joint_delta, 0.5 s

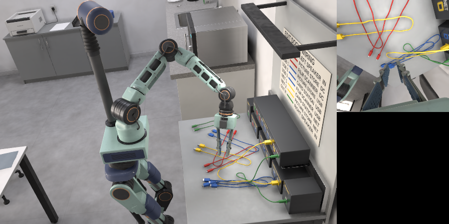R joints -45 55 -61 106 32 53 86, 467 -91 132, -15 -35 -93, 92 -40 0, 27. Torso joints 397. Base. Camera 313 -1231 1160, -6 83 -55, 99 -2 -13

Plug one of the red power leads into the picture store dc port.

R544577494490606615749500 B500500500
